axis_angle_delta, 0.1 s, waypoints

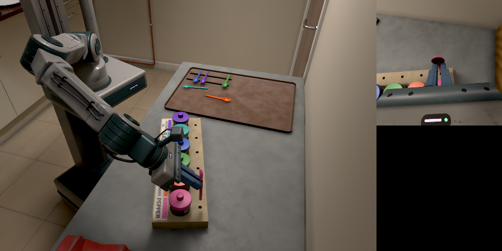R 772 -223 135, 56 44 -70, 62 -79 0, 6. Base. Camera 1032 -592 679, -47 61 -63, 80 60 -1

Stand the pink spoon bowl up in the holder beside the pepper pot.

position: 0.0 0.0 -1.1; rotation: -0.50 0.86 0.08 0.4; gripper: 0.0
base: 0.0 0.0 0.0
